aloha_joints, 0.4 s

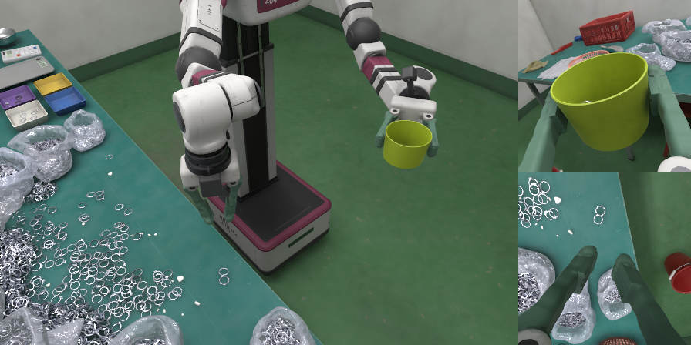R joints 51 46 53 36 -111 20, 508 -499 201, 0 0 -100, 52 85 0, 18. L joints 50 -12 32 -81 38 -106, 623 -143 232, 51 -86 -3, -86 -51 0, 79. Torso joints 741. Camera 917 -704 708, -59 43 -68, 62 78 -5
[0.866, -0.211, 0.560, -1.417, 0.658, -1.851, 0.79, 0.897, 0.797, 0.922, 0.624, -1.942, 0.344, 0.18, 0.741]

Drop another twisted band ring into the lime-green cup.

[0.865, -0.209, 0.575, -1.435, 0.658, -1.826, 0.74, 0.900, 0.800, 0.927, 0.626, -1.950, 0.346, 0.18, 0.708]
